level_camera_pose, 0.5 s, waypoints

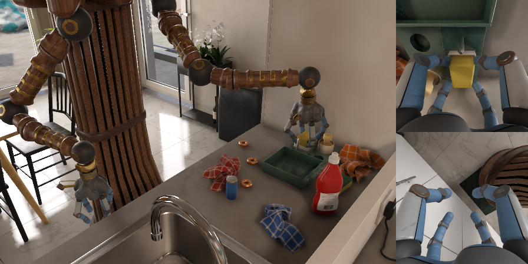R -420 907 1012, 0 100 0, 60 0 80, 70, tips 0 -45 179, 45 0 179, 0 45 179, -45 0 179. L 438 714 1239, 13 98 14, -99 13 -2, 71, tips 0 47 178, 45 -1 178, 2 -44 178, -46 1 178. Base. Camera 1686, -1 48 88, 100 3 0
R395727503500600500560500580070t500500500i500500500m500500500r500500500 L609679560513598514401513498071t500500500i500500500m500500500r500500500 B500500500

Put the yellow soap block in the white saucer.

L609679560513598514401514498085t500508501i509501500m499492500r494499500
